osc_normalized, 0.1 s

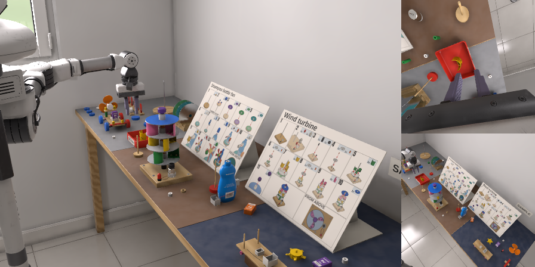R 837 199 149, 1 0 -100, -88 47 -1, 27. Base. Camera -276 -1149 698, 71 61 -35, 65 -76 0

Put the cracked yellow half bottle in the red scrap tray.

[-0.045, 0.014, 0.028, 0.000, 0.000, 0.000, 0.45, 0.000, 0.000, 0.000]
